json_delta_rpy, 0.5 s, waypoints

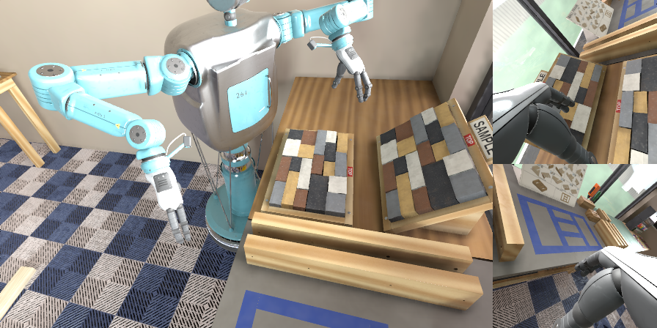R 380 -475 164, 0 0 -100, 91 -42 0, 96, tips 15 -12 123, 21 106 124, 4 106 125. L 426 178 239, 0 1 -100, -98 18 0, 96, tips 15 12 123, 21 -106 124, 4 -106 125. Base. Camera 840 -612 715, -58 46 -67, 69 72 -10

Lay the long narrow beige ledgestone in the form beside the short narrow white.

{"done": true}
